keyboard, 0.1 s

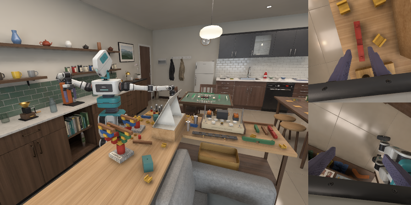R -888 375 1506, 0 100 0, 9 0 100, 128. L 240 567 1668, 18 98 -10, -48 0 -88, 44. Base. Camera 660, -1 28 96, 100 3 0

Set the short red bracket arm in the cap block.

L> a1 f7
